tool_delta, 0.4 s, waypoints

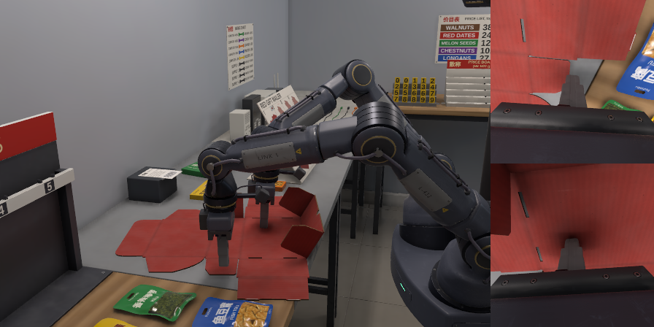R 36 530 1189, -5 100 0, -4 0 -100, 0. L -58 504 942, 1 100 0, -5 1 -100, 0. Base. Camera 545, -1 29 96, 100 2 0

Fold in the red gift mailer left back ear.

R500500507500500500501 L491506504499499500501 B500500500
